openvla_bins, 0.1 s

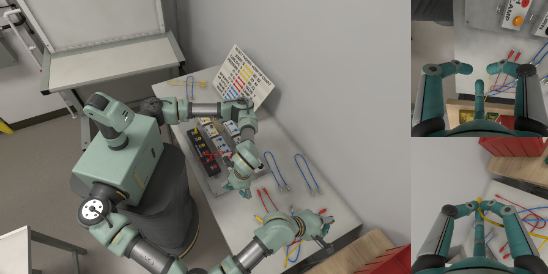R 409 290 750, 86 12 50, -48 57 67, 3, tips 0 -9 146, 8 5 145, -9 5 146. L 131 212 912, -1 57 82, 42 -74 52, 29, tips 0 23 133, 19 -11 133, -20 -11 132. Base. Camera 1044, 0 -57 -82

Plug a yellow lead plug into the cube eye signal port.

133 136 135 126 130 131 0 128 127 128 129 128 128 127 129 128 132 136 125 128 128 128 52 128 128 128 128 128 128 128 128 128 128 128 128
